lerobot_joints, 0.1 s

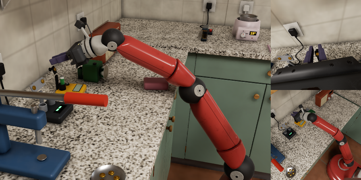R joints 11 31 52 38 -44 52 15, 754 114 1038, 92 14 -37, 15 -99 1, 17. Torso joints 178. Camera 239 988 1415, 22 -87 -45, -97 -25 2
{"j1.pos": 11.0, "j2.pos": 31.1, "j3.pos": 51.7, "j4.pos": 38.1, "j5.pos": -43.9, "j6.pos": 51.8, "j7.pos": 15.2, "grip.pos": 15, "t1.pos": 178.1}

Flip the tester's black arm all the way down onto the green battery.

{"j1.pos": 8.9, "j2.pos": 30.2, "j3.pos": 45.7, "j4.pos": 37.8, "j5.pos": -38.7, "j6.pos": 51.1, "j7.pos": 13.6, "grip.pos": 15, "t1.pos": 177.1}
